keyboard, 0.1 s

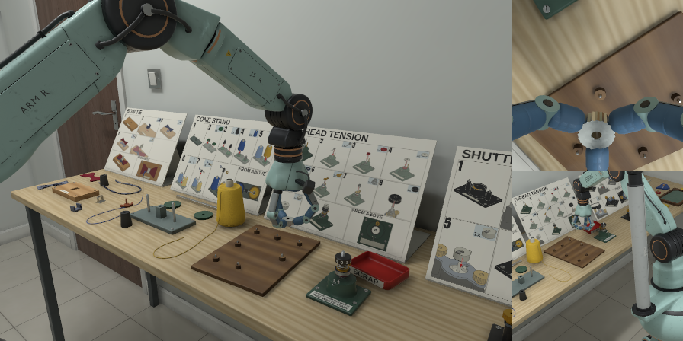R 62 351 768, 0 100 0, -99 0 14, 22, tips 0 -20 132, 16 9 132, -17 9 132. Camera 459, -1 28 96, 100 2 0

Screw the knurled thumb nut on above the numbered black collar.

> d19 r4 s19 q4 x15
